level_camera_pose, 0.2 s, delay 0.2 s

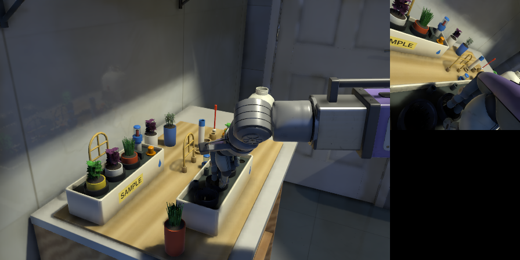R 72 415 651, 3 100 5, -27 -4 96, 16, tips 15 32 122, 23 63 123, 6 63 123, -9 31 77, -19 32 70. Camera 519, 1 41 91, 100 -3 0
R518604413503600505473496596016t500500500i500500500m500500500r500500500l500500500

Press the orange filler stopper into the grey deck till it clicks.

R519592421502600505473496596026t500496500i500504500m500504500l501500501
